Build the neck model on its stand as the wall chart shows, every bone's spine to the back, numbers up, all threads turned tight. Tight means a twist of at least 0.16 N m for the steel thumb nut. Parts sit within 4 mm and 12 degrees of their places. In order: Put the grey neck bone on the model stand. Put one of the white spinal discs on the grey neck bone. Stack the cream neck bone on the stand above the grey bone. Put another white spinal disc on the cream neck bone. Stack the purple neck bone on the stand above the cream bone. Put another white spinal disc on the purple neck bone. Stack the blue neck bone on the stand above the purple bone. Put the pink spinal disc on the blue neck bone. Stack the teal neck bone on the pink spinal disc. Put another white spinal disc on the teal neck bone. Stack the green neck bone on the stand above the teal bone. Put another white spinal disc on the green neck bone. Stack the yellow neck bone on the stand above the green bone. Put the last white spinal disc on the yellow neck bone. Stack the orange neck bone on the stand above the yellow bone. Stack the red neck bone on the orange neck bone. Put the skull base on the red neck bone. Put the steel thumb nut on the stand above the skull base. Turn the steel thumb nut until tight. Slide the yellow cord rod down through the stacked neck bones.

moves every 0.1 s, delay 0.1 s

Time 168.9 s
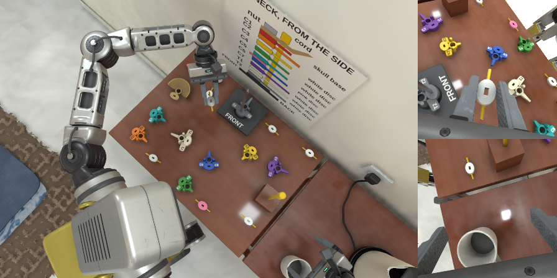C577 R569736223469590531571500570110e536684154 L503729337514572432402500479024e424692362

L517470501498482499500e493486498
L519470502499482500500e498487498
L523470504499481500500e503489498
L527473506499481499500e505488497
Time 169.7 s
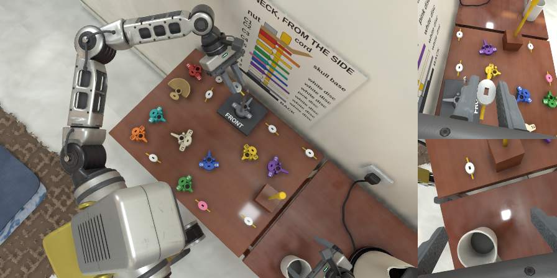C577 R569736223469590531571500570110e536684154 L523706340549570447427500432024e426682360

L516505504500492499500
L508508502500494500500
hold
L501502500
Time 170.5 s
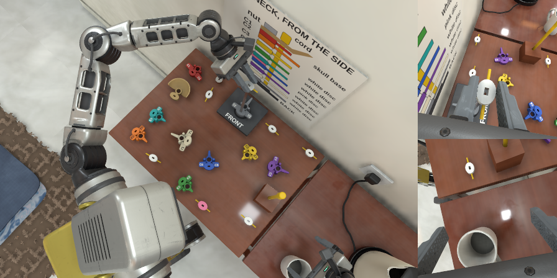C577 R569736223469590531571500570110e536685154 L531708342556569455437500422024e429681359

L501512500
L501515500500499500500
L500516500
L500518501
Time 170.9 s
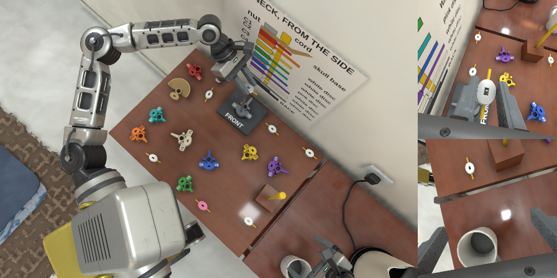C577 R569736223469590531571500570110e536685154 L531713342556569455438500422024e429683360

L500521500
L500527500
L500534501
L500541501e500512502
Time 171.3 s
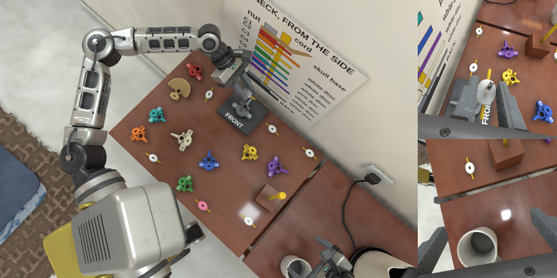C577 R569736223469590531571500570110e536685154 L531724342556569455438500422024e428687361

L500546501
L500550501
L500550501
L500546501
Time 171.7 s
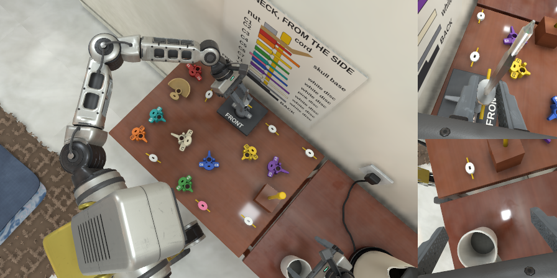C577 R569736223469590531571500570110e536685154 L531744342556569455438500422024e429694361

L500540501
L500534501
L500527501e505509499
L500518501
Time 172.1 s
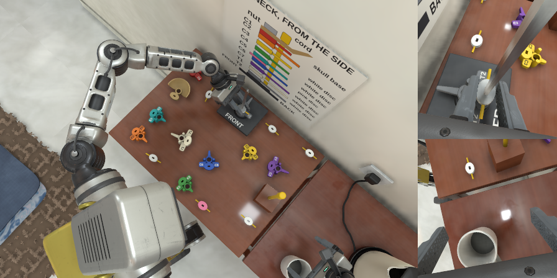C577 R569736223469590531571500570110e536685154 L531762342556569455438500422024e431703361

L500512501500500500516
hold
hold
L500499499
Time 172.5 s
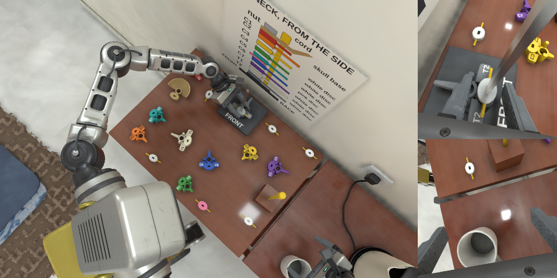C577 R569736223469590531571500570110e536685155 L531765342557569455438500422040e432705361

hold
hold
R489503506501500500490 L494492505
R476505513501501500500 L487483511
R467506518 L480476516
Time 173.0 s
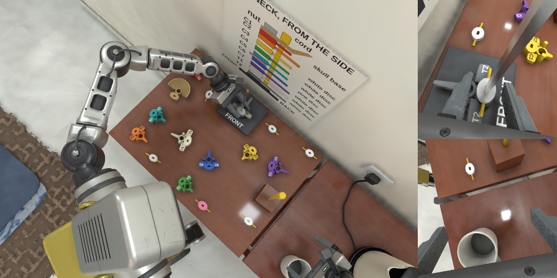C577 R568737224469590531571500570102e536685154 L530764343556569455438500422040e431704361

R462508521501501501500 L476474519501501501500
R458509525e499499499 L470475522501502501500
R455510527501501501500e501495503 L464478524500502501500
R454509530501500501500 L460481526500502501500
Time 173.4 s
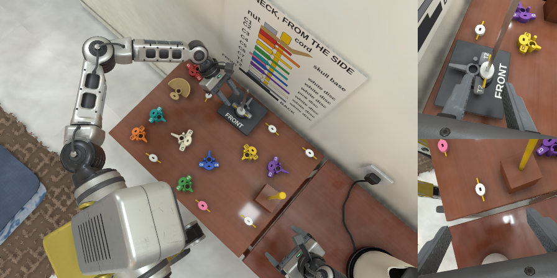C577 R551740233469589533572500569100e534686152 L520753351555570455437501423040e419700363

R454509531501500501500 L460482527501502501500
R456508532501500501500 L460482527501502501500
R457507534502499502500e512490528 L460483526501502501500
R459507537e513486536 L461484526501502502500
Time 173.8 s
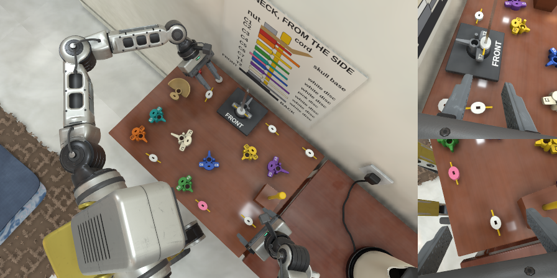C577 R531744246468589534573500569100e537683158 L502745362554571454435501424040e405699362

R462506539501498501500e513486543 L463484525501502502500
R464506542502497502500e512488550 L467486522500502501500
R466505545502497502500e510491554 L472488518500502501500
R469506546503496502500e508498554 L479490515
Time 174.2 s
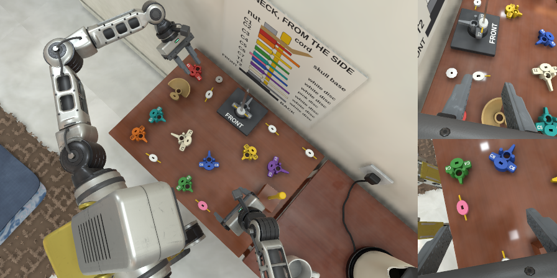C577 R514747263465587534570500571100e543677176 L485738373551572454433500426040e396698360

R470507547503495503500e505504555 L484493511
R471508548504494504500e502510554 L491496506
R472509549505493504500e500516552
R472510548505492505500e498523549
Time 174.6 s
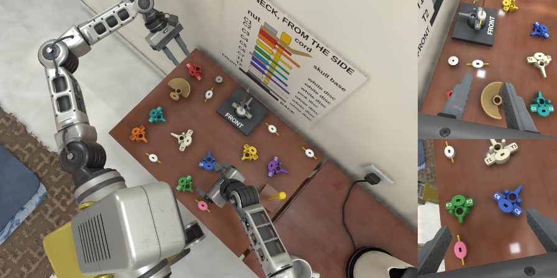C577 R500750283459584534565501576100e545678200 L478735377550573453432500427040e393698359

R471512548505491506500e495529548
R472514546505490507500
R473515544505490507500
R476516538505491507500
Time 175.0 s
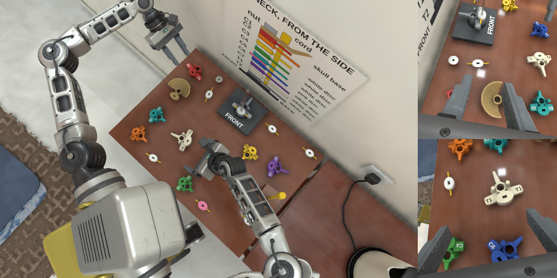C577 R487755303447578533554501584100e542690221 L478735378550573453432500427040e394698359

R480516532504492506500
R486516523503494505500
R491515515503495504500
R496509507
